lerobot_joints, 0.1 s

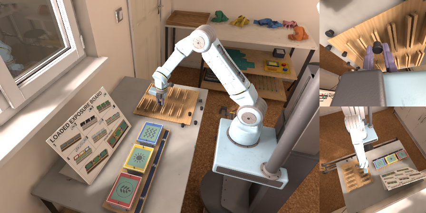R joints 14 39 1 108 -11 38 -102, 541 -109 849, 0 0 -100, 98 -18 0, 20. Torso joints 490. Base. Camera 242 832 1665, 24 -72 -65, -95 -30 -1
{"j1.pos": 13.9, "j2.pos": 38.9, "j3.pos": 1.3, "j4.pos": 108.2, "j5.pos": -10.9, "j6.pos": 37.9, "j7.pos": -101.5, "grip.pos": 28, "t1.pos": 489.9, "forward.pos": 0.0, "left.pos": 0.0, "turn_left.pos": 0.0}

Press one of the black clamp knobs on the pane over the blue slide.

{"j1.pos": 13.9, "j2.pos": 39.0, "j3.pos": 1.2, "j4.pos": 108.1, "j5.pos": -10.9, "j6.pos": 38.0, "j7.pos": -101.5, "grip.pos": 0, "t1.pos": 489.9, "forward.pos": 0.1, "left.pos": 54.4, "turn_left.pos": 0.0}
